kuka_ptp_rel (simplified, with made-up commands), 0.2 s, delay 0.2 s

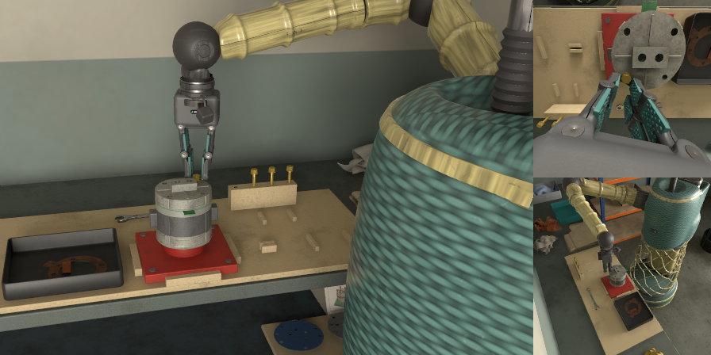R joints 117 35 69 111 109 79 -66, 669 -60 178, 0 0 -100, 69 72 0, 19. Torso joints 551. Base. Camera -247 658 642, 66 -65 -38, -69 -72 3

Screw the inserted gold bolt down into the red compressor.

PTP_REL {A1 -1.42, A2 -0.49, A3 1.75, A4 -0.44, A5 -0.95, A6 1.14, A7 -20.16}
GRIP(7.2)
